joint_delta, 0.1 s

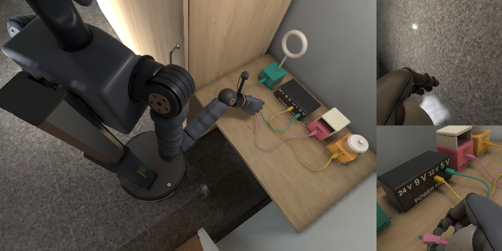R joints -15 -1 26 125 -20 -63 90, 407 -466 890, 69 -6 -72, -10 -100 -1, 1, tips 16 36 124, 16 59 125, 7 45 63, -10 43 56, -22 41 51. L joints -26 25 -32 103 -14 -96 77, 118 276 640, -63 11 -77, -56 -76 35, 96, tips 15 12 123, 21 -106 124, 4 -106 125, -13 -107 122, -28 -104 102. Torso joints 750. Base. Camera -152 -387 1648, 36 18 -92, 44 -90 0

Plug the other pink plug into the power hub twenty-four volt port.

R580523475433381414613499t502517494i503482493m500500500r500500500l500500500 L501500500499500500500500 B500500500
